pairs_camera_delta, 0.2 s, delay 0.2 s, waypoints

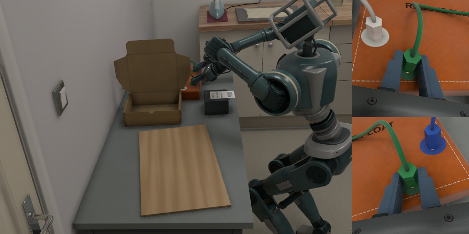R 113 -267 2224, -78 42 46, 23 -48 84, 22. L 95 -188 2074, -78 39 48, 27 -49 83, 22. Base. Camera 1730, -7 -87 -49

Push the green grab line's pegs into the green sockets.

R: position x=+1 y=+7 z=+4 rotation rx=-0.7 ry=+0.6 rz=-1.1 grip=-22 | L: position x=+2 y=+22 z=+10 rotation rx=-1.8 ry=+1.6 rz=-2.6 grip=-22 | base forward=+0 left=+0 turn_left=+0.0
